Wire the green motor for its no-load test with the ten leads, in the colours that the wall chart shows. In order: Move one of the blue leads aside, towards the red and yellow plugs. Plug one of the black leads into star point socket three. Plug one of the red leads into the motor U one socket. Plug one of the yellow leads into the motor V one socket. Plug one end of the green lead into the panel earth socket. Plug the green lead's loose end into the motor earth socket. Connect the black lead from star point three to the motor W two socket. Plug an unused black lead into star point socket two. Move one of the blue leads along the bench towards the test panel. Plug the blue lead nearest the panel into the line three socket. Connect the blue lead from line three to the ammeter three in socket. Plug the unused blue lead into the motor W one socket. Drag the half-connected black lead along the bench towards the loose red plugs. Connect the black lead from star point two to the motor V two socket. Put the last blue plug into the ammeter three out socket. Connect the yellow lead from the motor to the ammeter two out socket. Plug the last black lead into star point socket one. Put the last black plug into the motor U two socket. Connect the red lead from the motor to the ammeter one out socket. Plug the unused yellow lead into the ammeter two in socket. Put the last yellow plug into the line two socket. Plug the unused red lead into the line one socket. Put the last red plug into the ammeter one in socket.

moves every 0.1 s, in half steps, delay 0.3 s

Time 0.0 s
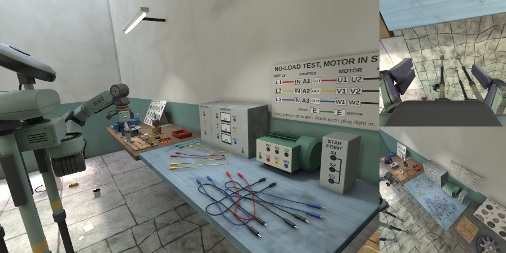C513 R407565500500600500540500408120e327540521

hold
R501500498
R504500491497498497500
R511498479490496494500
R518496465485494491500e502498500
R527492450479490491500e502494500
R531486435472486488500e504496501
R536478421464482486500e504498501
R537468408457478486500e502500501
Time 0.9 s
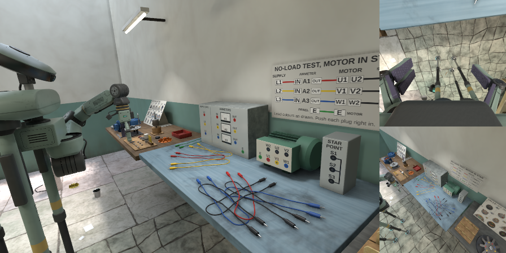C513 R409565497503600495542494409120e327540521

R538454396450474488500e505500503
R538438386440470492500e507500502
R537422382432468498500e507500502
R535400380423466504500e507502504
R532382387417464512500e508504506
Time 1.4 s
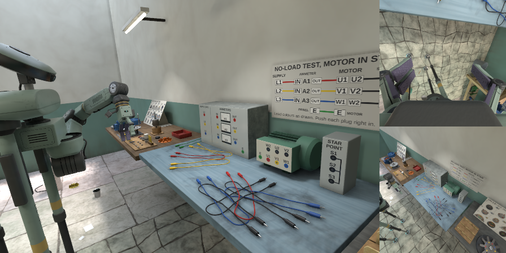C513 R419557472519591463555459428120e329538521

R528366396410462520500e507504504
R526352413404464530500e507504504
R527344436400468539500e510504506
R531338457395470549500e512506507
R533348484394474555500e512506505
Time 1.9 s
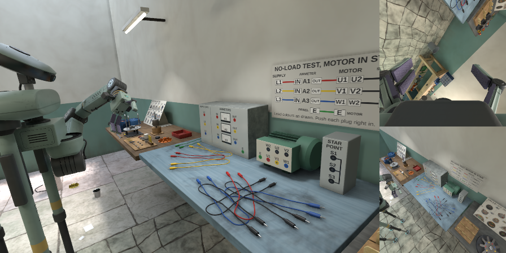C513 R428529441534550420575435491120e332536521

R539358507392478562500
R546378530393484567500
R553398547392488572500
R557426556396490573500
R558456562398492572500
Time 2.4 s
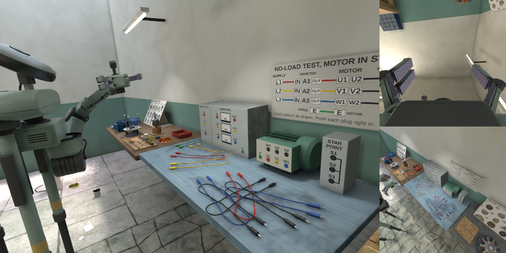C513 R436492431547494412587490548120e334535522

R561484565401492574500
R556512562408492570500
R548532554414492568500e515506509
R540550546418492568500e516504506
R531562536425492562500e513500503
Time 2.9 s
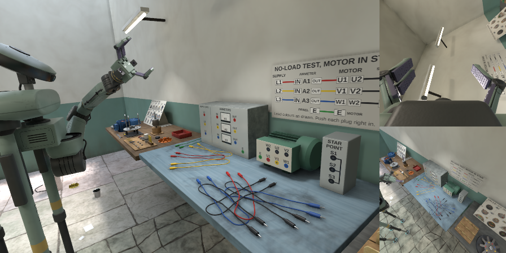C513 R453472446576463447548587510120e336533522

R523568527432490558500e509496502
R515570519443490553500e506492499
R505568511452490549500e506492499
R499564506459490543500e506494499
R495554503467492535500e505494497
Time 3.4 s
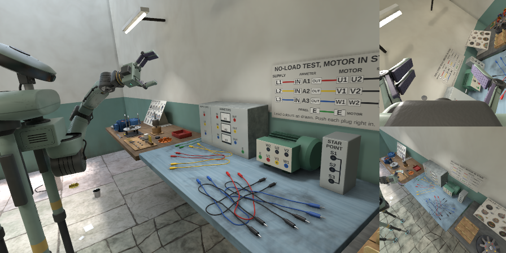C513 R463485458595487473495582443120e340534523

R494544501476492529500e504496499
R494532499483494523500
R496522499489496515500
R498510500494498508500
hold
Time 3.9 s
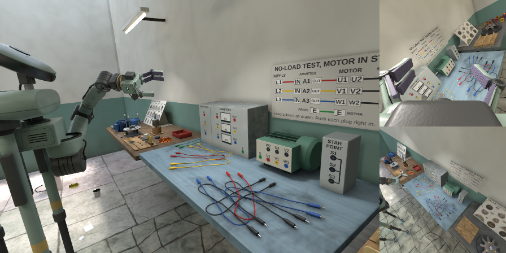C513 R462501459597515481476550417120e341533523

hold
hold
R500490498e500492502
R500476498e500476502
R500462500e500462500
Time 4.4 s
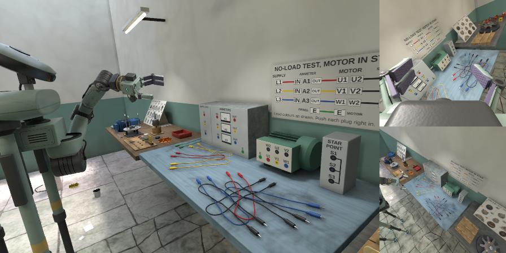C513 R462504459596521481474544414120e341532523

R500458500e500460500
R500466500e498464500
R500480500e499480502
Re499494502
hold
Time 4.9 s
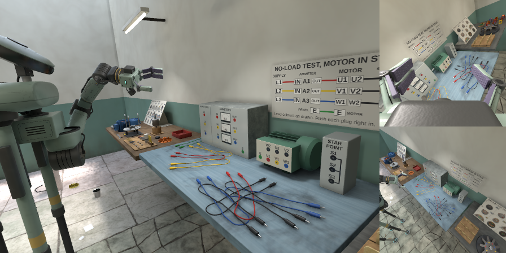C513 R462496459596521481474544414120e342525523

hold
hold
hold
Re531522517
Re561542532
Re572548532
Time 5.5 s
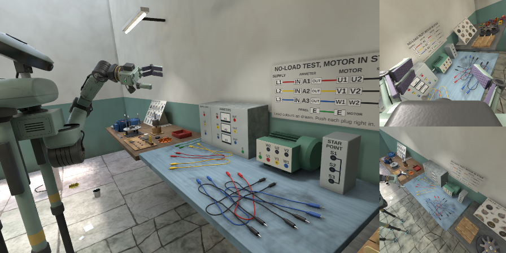C513 R462494459596521481474544414120e342522523

Re575548527
Re577544520
Re578544516
Re582544509
R501504498502498501460e571536505
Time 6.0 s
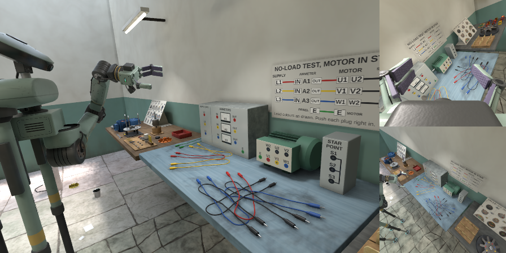C513 R462494459596521481474544414120e356533529

R500512492505496503460e536502495
R498524482508492508460e507474494
R493538473514486515460e495444487
R494548467517482520460e512434481
R495554464516480525460
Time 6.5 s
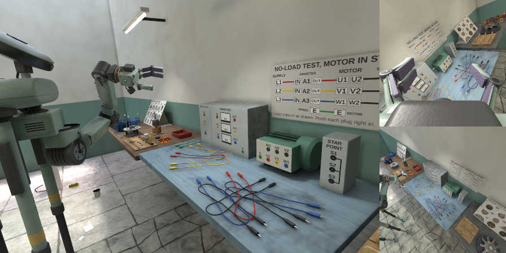C513 R462496458596523484475545415111e374541531

R494556460515480527460
R494556460512478530460e533416457
R495556462508478531460e557430449
R497556464506476533465e557432445
R497558462504474534500e565440439
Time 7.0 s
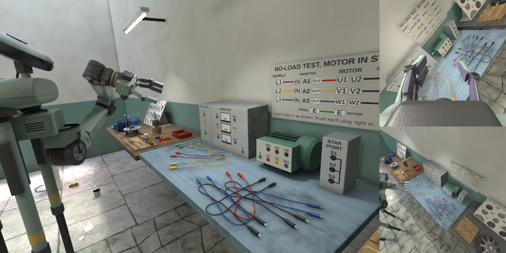C513 R460510449590544505479553418066e377523525

R495556462500474535500e571454437
R497556462496472534500e580472439
R497556464492472533500e585490444
R497558462490470533500e582500447
R497558464486470534500e569504452
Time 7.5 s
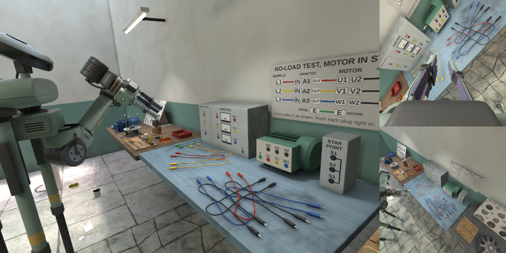C513 R459524439571566524482550415026e393506510

R497558464483468533500e554506460
R498556467479468530500
R498558466476466529500
R498558467474466527500
R498558467471464526500
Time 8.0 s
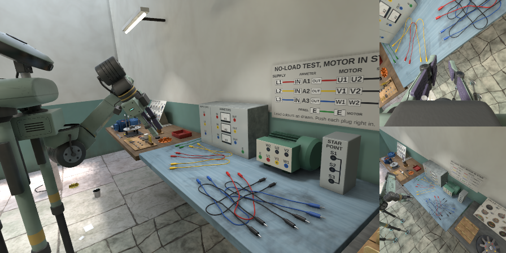C513 R458540429539587531494536407027e413505496

R497556470470464522500
R497552472471466517500
R497544478474472512500
R498536482480476509500
R497524488485482506500
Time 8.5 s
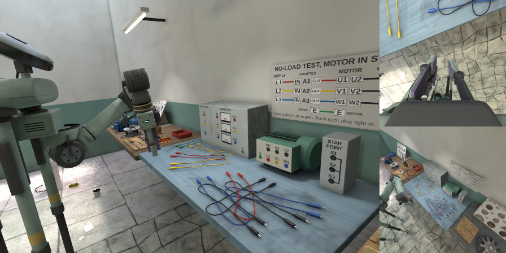C513 R458557420505599514523512403027e422513494

R498514492491488504500e507524511
R499506496
R502502500498500500500
R500500500
hold
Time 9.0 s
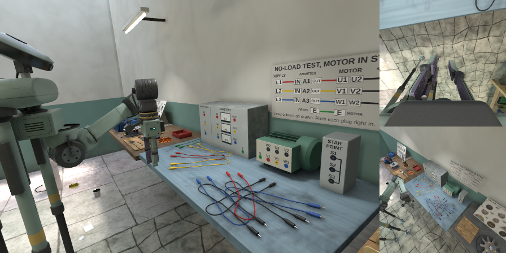C513 R457564416497600499540501408027e424521498

B501500500
B509497503
B521494507
B534490512
B544488515
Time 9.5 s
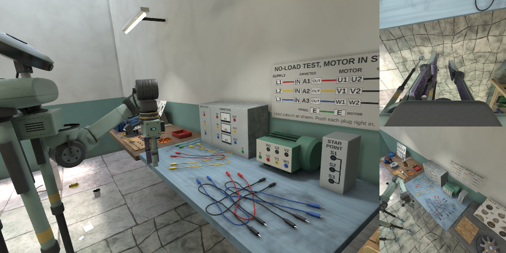C513 R457564416497600499539500408027e424522498

B552485517
B558484519
B560484520
B559484520
B555484519
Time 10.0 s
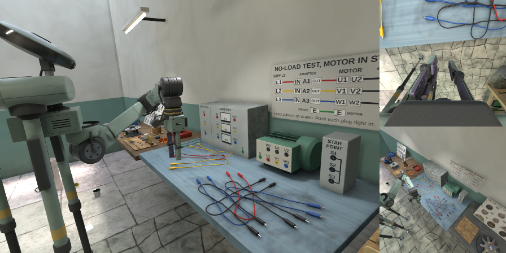C513 R480564427497600499544500410027e440521506

B548486516
B538489513
B527493509
B516496505
hold
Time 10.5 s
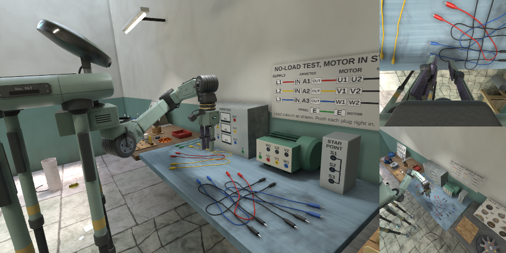C513 R510565444497600498550500414027e466522520

hold
hold
hold
hold
hold
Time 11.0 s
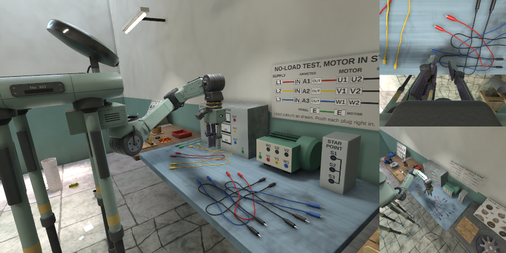C513 R515564447497600498551500414027e472522524

R503502495500510500500
R507506488500522500500
R513510478500534500500
R516512473501542498500
R518514471501548498500
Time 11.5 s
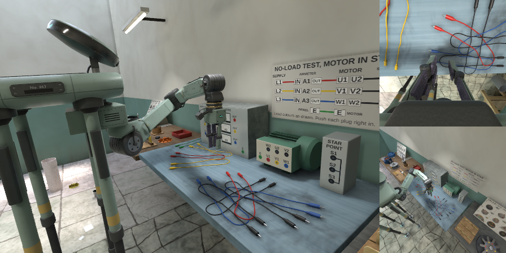C513 R516564447497600498549500413027e473522524

R520514471500554498500e535520475
R521514468500556498500e535520473
R519514467500554498500e534520471
R519514467500554498500e532522472
R519514469500554498500e530522472
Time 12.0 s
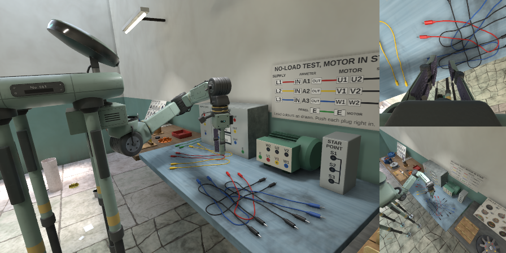C513 R521568439498600500505500400027e482527518

R520514471500552498500e527522475
R518514473500550498500e523516476
R515512476500542498500e512498481
R512508481500532498500e503484487
R509504485500524498500e502486489
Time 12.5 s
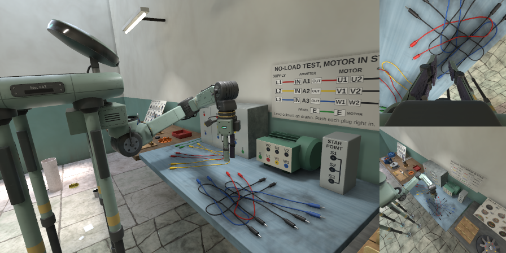C513 R526572430499600500456500410027e490533510

R506502490500516498500
hold
hold
hold
R499504502498490500500
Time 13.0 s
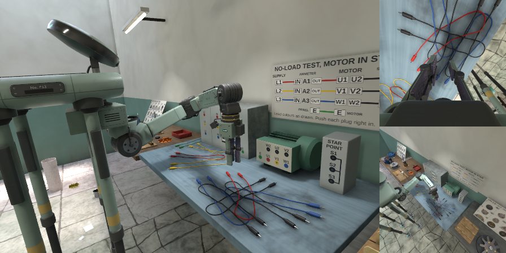C513 R528574426500600500436501424027e492532506

R499508504498478500500
R499512506500466500500
R498514507500454502500
R498516509500448502500e490486509
R498518511500444500500
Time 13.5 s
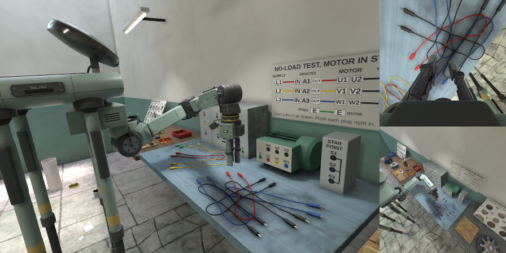C513 R528575427500600500444500417027e492532507

R496518509500444500500
R496516509500444500500
R498516511500444500500e486486510
R498518509500444500500
R496516509500446500500
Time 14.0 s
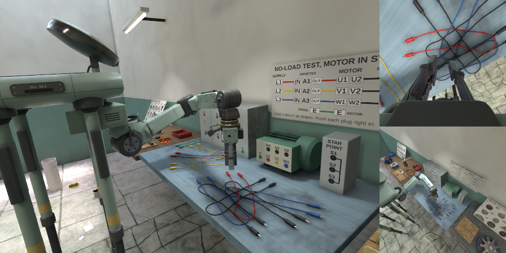C513 R528579429500600500491500400027e489530510

R496516509500450500500e497508511
R500516508500456500500e503524512
R501518506500466500500e504524509
R503522505500480500500e501514506
R505524505500492500500e499506504
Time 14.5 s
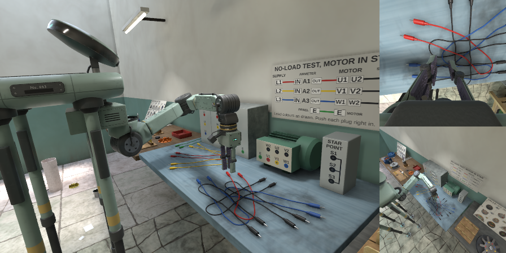C513 R527584432500600500540500408027e487528512

R505516503e500506502
hold
hold
hold
hold
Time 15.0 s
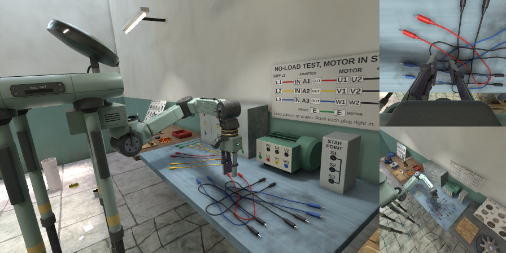C513 R528589433500600500552500415027e488532513

R493518496500500500491
R485534491
R484544492
R484544492
R488536495
R493526498
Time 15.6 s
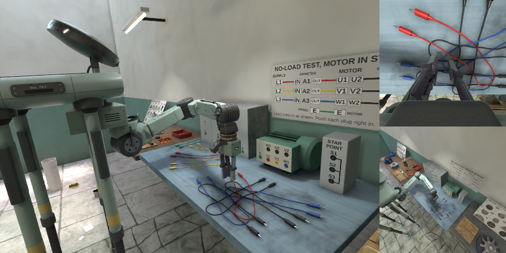C513 R526594432500600500552500415020e488534514

R498522499
R500520500e500504502
R500512500
hold
R500506500500498500491
